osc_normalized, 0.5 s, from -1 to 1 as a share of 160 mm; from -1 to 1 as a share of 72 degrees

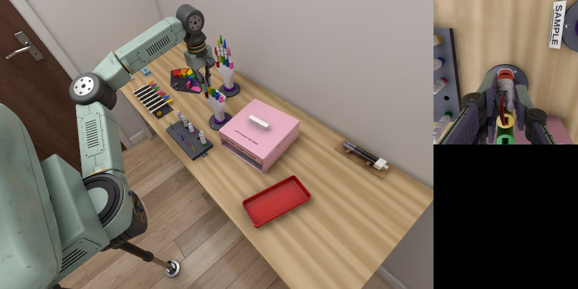R 703 307 947, 0 0 -100, 100 0 0, 17. Base. Camera 360 -337 1495, 28 55 -79, 78 -61 -15

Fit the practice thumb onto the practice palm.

[-0.001, -0.003, -0.076, 0.000, 0.000, 0.000, 1.00, 0.000, 0.000, 0.000]
